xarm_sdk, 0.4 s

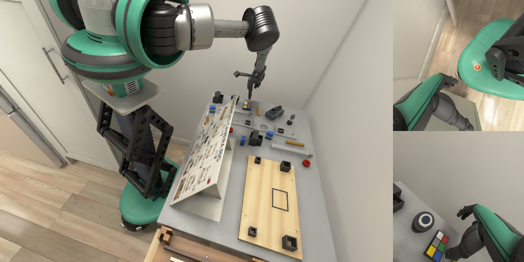R 597 -268 893, 11 -5 -99, 87 48 8, 82, tips 15 -2 125, 24 95 125, 6 95 125, -10 40 66, -22 39 60. L 70 271 516, -64 5 -76, -74 23 64, 96, tips 15 12 123, 21 -106 124, 4 -106 125, -13 -107 122, -28 -104 102. Base. Camera -311 -604 1484, 54 44 -72, 65 -76 3
right.set_servo_cartesian([597.1, -267.8, 892.7, 175.6, 5.5, 118.4])
right.set_gripper_position(723)
right.move_thumb(15.3, -1.6, 124.5)
right.move_index(23.8, 95.0, 125.4)
right.move_middle(5.9, 95.2, 125.3)
right.move_ring(-9.5, 39.9, 65.6)
right.move_little(-21.7, 39.0, 59.6)
left.set_servo_cartesian([70.0, 270.5, 516.1, 140.1, -6.4, -102.1])
left.set_gripper_position(850)
left.move_thumb(15.1, 12.1, 123.1)
left.move_index(21.1, -105.7, 124.2)
left.move_middle(4.0, -106.2, 125.3)
left.move_ring(-12.5, -106.9, 121.6)
left.move_little(-28.2, -104.4, 102.2)
base.move(0.0, 0.0, 0.0)

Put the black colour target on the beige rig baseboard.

right.set_servo_cartesian([584.0, -279.9, 858.3, 179.1, 0.8, 114.0])
right.set_gripper_position(727)
right.move_thumb(15.3, -1.8, 124.5)
right.move_index(23.8, 95.0, 125.5)
right.move_middle(6.0, 95.0, 125.3)
right.move_ring(-9.5, 40.0, 66.3)
right.move_little(-21.6, 39.0, 59.6)
left.move_thumb(15.0, 12.0, 123.1)
left.move_index(21.1, -105.6, 124.2)
left.move_middle(3.9, -106.2, 125.3)
